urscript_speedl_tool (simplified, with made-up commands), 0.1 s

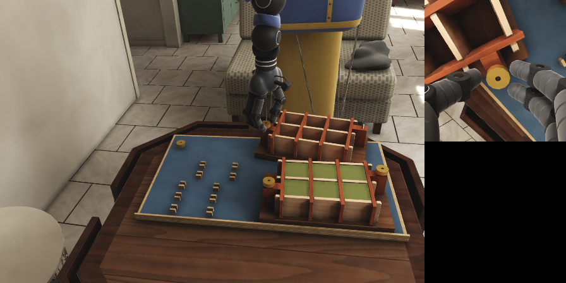R 114 622 997, 0 100 0, -79 0 -62, 33, tips 0 -28 177, 15 27 178, -15 27 178. Camera 1493, -5 57 82, 100 8 0

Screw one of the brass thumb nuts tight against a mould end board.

speedl(in_tool([0.001, -0.001, 0.000, 0.00, 0.00, 0.00]), a=5)
rq_move(212)
set_thumb([0.000, 0.049, -0.001])
set_index([0.000, -0.046, -0.001])
set_middle([0.000, -0.053, -0.001])
